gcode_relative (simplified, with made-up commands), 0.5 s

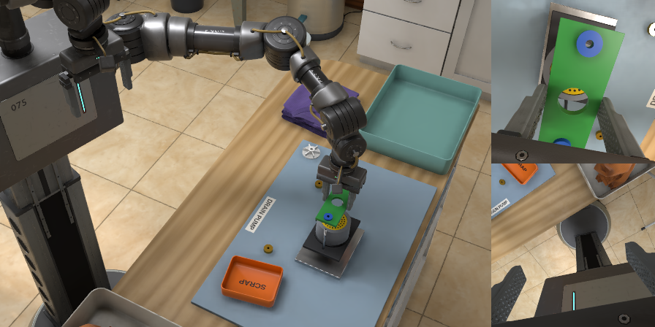R 315 37 1473, 0 0 -100, 0 -100 0, 110. L 588 481 1039, 0 0 -100, -95 -31 0, 55. Base. Camera 1213 -418 2281, -51 47 -72, 69 73 -1

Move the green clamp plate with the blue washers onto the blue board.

T2 G91 G1 X-35.5 Y70.6 Z1.3 A0.0 B0.0 C0.0 S45.1
